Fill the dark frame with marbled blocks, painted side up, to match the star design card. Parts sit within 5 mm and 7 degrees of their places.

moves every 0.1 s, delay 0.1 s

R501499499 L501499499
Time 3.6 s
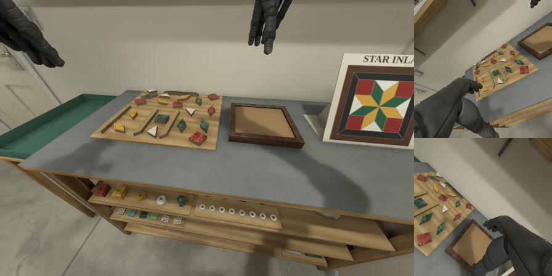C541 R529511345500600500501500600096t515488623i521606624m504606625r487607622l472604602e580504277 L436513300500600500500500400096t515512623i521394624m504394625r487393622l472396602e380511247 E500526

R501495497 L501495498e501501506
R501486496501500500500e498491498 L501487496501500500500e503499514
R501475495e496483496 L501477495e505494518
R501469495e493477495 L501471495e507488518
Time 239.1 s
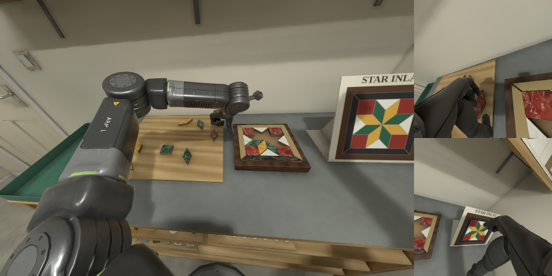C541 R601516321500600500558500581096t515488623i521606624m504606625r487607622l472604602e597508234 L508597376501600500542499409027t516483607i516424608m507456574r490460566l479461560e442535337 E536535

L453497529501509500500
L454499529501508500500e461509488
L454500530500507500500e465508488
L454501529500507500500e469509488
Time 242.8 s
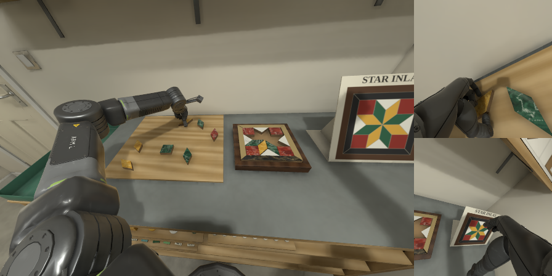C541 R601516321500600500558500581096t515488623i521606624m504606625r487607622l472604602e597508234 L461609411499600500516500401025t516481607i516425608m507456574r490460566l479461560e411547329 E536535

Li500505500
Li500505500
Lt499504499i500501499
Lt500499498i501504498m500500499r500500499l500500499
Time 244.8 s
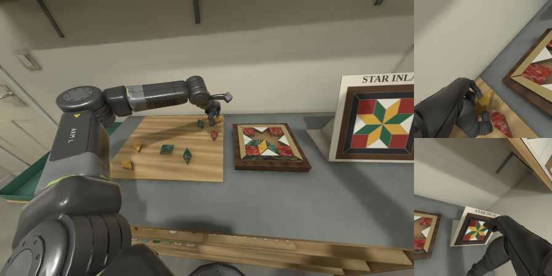C541 R601515321500600500558500581096t515488623i521606624m504606625r487607622l472604602e597508234 L504593384504600500460502408018t517477607i518432608m507455563r490458557l478459551e418539331 E536535

L549498473499519495500
L549499474499519494500e525499509
L549502475498518494500e526498508
L546503476498516494500
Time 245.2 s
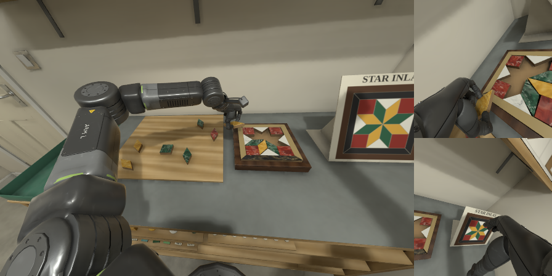C541 R601515321500600500558500581096t515488623i521606624m504606625r487607622l472604602e597508234 L524593374510599497438504422018t517477607i518432608m507455563r490458556l478458551e427539335 E536535

L541506477498514494500
L535507480498511495500
L525506486499507497500
L516504490
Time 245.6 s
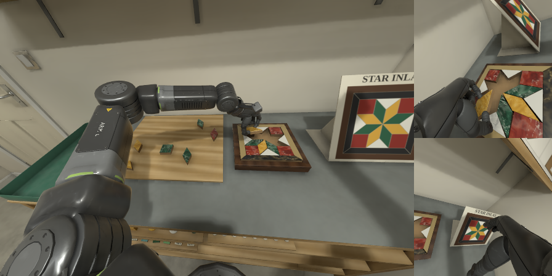C541 R601515321500600500558500581096t515488623i521606624m504606625r487607622l472604602e597508234 L540596365515598492425506435018t517477607i518432608m507455563r490458556l478458551e436540338 E536535

L507502494500501499500
hold
L500499499
hold
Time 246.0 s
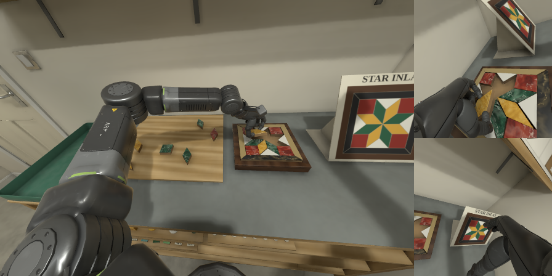C541 R601515321500600500558500581096t515488623i521606624m504606625r487607622l472604602e597508234 L543597364516598491424507436018t517477607i518432608m507455563r490458556l478458551e439541338 E536535

hold
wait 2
L500503498
L500506498501501500500
L498508499
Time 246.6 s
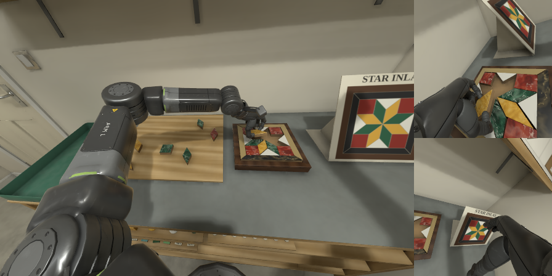C541 R601515321500600500558500581096t515488623i521606624m504606625r487607622l472604602e597508234 L543598364516598491424507436018t517477607i518432608m507455563r490458556l478458551e439541338 E536535

L496506501500501501500
L495503501
L496500502
L497500500501501501500
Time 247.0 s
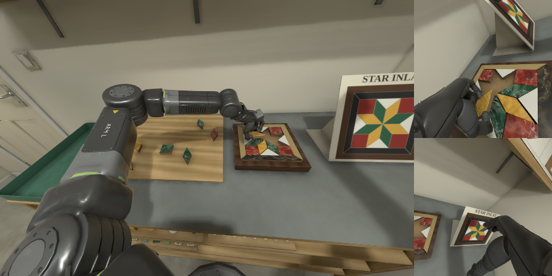C541 R601515321500600500558500581096t515488623i521606624m504606625r487607622l472604602e597508234 L542601364515598491423506437018t517477607i518432608m507455563r490458556l478458551e439543338 E536535

L499500499502501502500
L501501498502500503500
L501501499502499504500e508493500
L501501498502500504500
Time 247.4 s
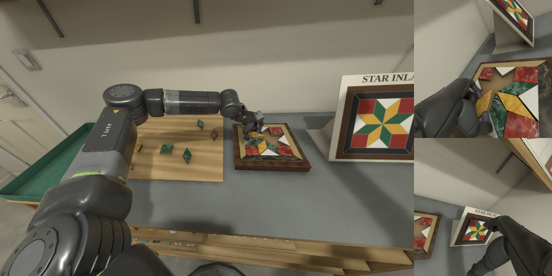C541 R601515321500600500558500581096t515488623i521606624m504606625r487607622l472604602e597508234 L542602364512599493422505437018t517477607i518432608m507455563r490458556l478458551e439542339 E536535

L501500498503500505500
L501501498503500505500
L502500499504500506500
L502501498503500505500
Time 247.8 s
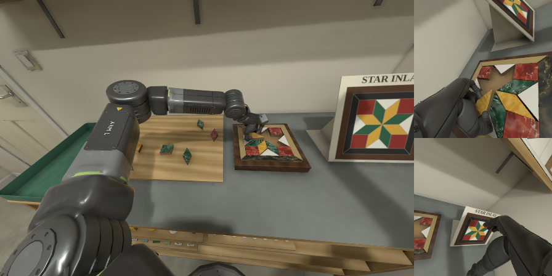C541 R601516321500600500558500581096t515488623i521606624m504606625r487607622l472604602e597508234 L542603365506600497422502437018t517477607i518432608m507455563r490458556l478458551e443540339 E536535

L501501498502500504500t500492497i501510496r500499500
L500500498501500503500t500497499i500503499r500499500
Lt500501500i500499500r500501500
L500499499t500502500r500501500
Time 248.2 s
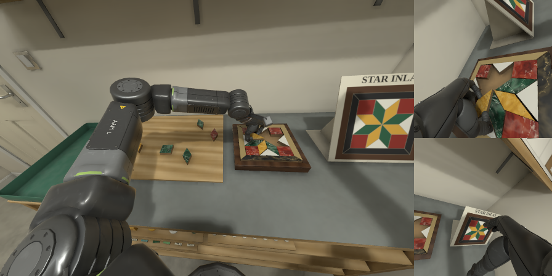C541 R601516321500600500558500581096t515488623i521606624m504606625r487607622l472604602e597508234 L542603364500600499422500438019t517477607i517432608m507455563r490457556l478458551e446539339 E536535

Lt500503500i500498500
Lt500503500i500498500
hold
hold
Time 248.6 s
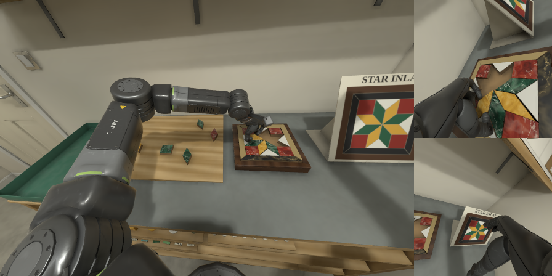C541 R601516321500600500558500581096t515488623i521606624m504606625r487607622l472604602e597508234 L542603364500600499422500438024t517480607i517429608m507455563r490458556l478458551e446539339 E536535

Lt499501500
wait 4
L499499499
hold
hold
hold
L501499500497500504500
L503499501494500509500t501500501
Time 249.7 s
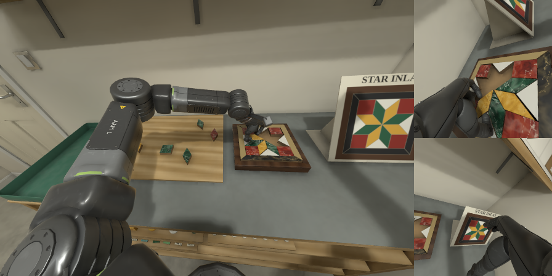C541 R601516321500600500558500581096t515488623i521606624m504606625r487607622l472604602e597508234 L542603364500600499422499438024t516481607i517428608m507455563r490458556l478458551e446539339 E536535

L504500500492500512500t501499500i500499499m500501502r500500501l500501501
L502502499491500512500t500498499m500501506r500501504l500500503
L500501498494500508500m500502507l501502505
L498500498i499499500m500500506l501501503
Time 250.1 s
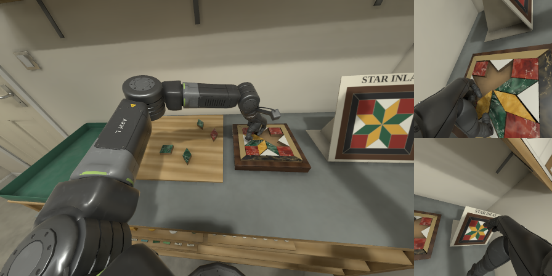C541 R601516321500600500558500581096t515488623i521606624m504606625r487607622l472604602e597508234 L542604364484598487424480439022t517480607i517429607m507456567r490459559l478459553e454539339 E536535

L496500498m500500504r500500502
L496499499r500500502l500500502
L498498499r500500502
L499498499500500499500m500500501r500500502
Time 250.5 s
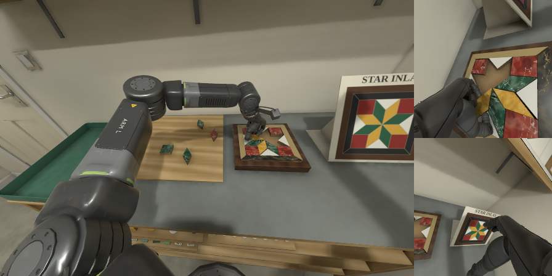C541 R601516321500600500558500581096t515488623i521606624m504606625r487607622l472604602e597508234 L541604364483598487424478439022t516479606i517427607m507457572r490459562l478460556e454539339 E536535

L501496499501500498500r500500502l501500501
L501492499503500497500r500500502
L500488500503500497500m500500501r500500502l500500501
L495486502t500503500i500497500
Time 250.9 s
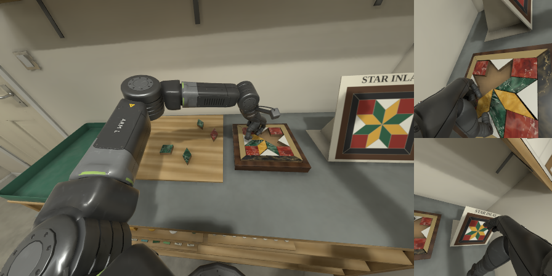C541 R601516321500600500558500581096t515488623i521606624m504606625r487607622l472604602e597508234 L541603364486598489423482438022t516479606i517427607m507457573r490459564l479460558e453538339 E536535

L484487508502500497500m500500501l500501501e483496499
L473490515503500496500e470498498
L462493523504500495500r500501501e462502497
L457495528504500495500l501500501
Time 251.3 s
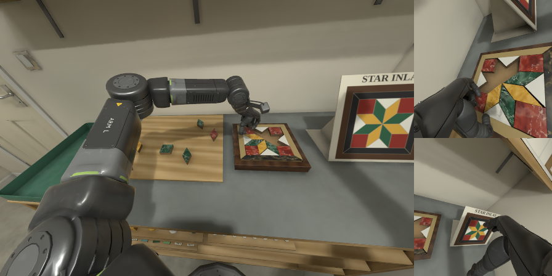C541 R601515320500600500558500581096t515488623i521606624m504606625r487607622l472604602e597508234 L534598369490599492423488438027t517482606i517424607m507457574r490459565l478461559e445536338 E536535

L455496531504500495500
L456498531503501496500
L456498532502500497500
L456498532502500498500m500500501e473509492
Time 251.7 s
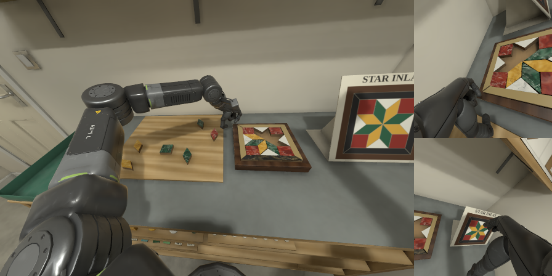C541 R601515321500600500558500581096t515488623i521606624m504606625r487607622l472604602e597508234 L516597382497600497422496438027t517482606i517424607m507457574r490460566l479461560e429540336 E536535

L456500531502500498500e478507493
L456500530502500498500e482507494
L455503529
L456505527
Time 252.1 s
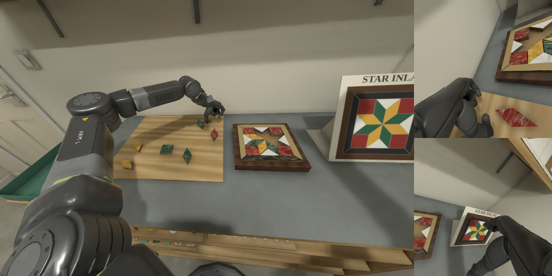C541 R601516321500600500558500581096t515488623i521606624m504606625r487607622l472604602e597509234 L498598395500600500422500438027t517482606i517424607m507457575r490460566l479461560e419544333 E536535

L461508522
L467508518
L476506511
L484504506
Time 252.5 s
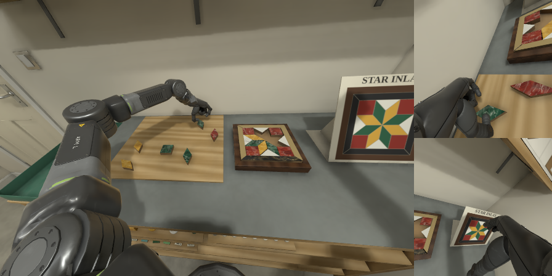C541 R601516321500600500558500581096t515488623i521606624m504606625r487607622l472604602e597509234 L483602404500600500422500438027t517482606i517424607m507457575r490460566l479461560e415548331 E536535

L492501502
hold
hold
L501498499
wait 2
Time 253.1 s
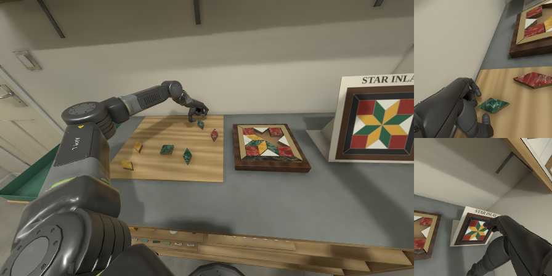C541 R601516321500600500558500581096t515488623i521606624m504606625r487607622l472604602e597508234 L480603406500600500422500438027t517482606i517424607m507457575r490460566l479461560e414549331 E536535

hold
hold
hold
L501498498
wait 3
L502501496
L504505494
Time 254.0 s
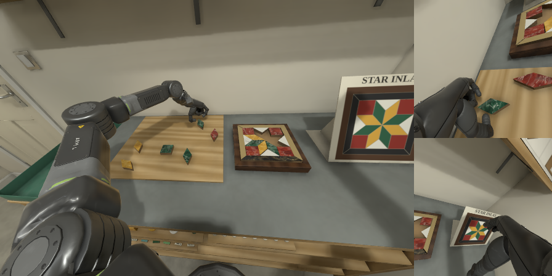C541 R601516321500600500558500581096t515488623i521606624m504606625r487607622l472604602e597508234 L481603406500600500422500438027t517482606i517424607m507457575r490460566l479461560e414549331 E536535

L504511493
L503513494
L501512496
L501509497e500501500
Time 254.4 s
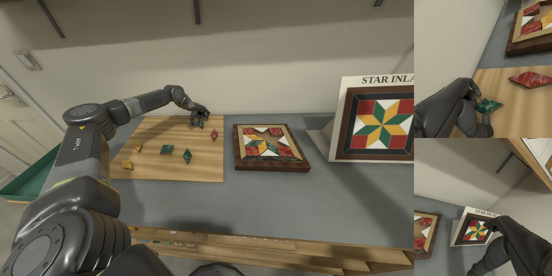C541 R601516321500600500558500581096t515488623i521606624m504606625r487607622l472604602e597508234 L482607404500600500422500438027t517482606i517424607m507457575r490460566l479461560e413550330 E536535

L500504498e501500501
Le501498500
hold
Lt500498500i500503500
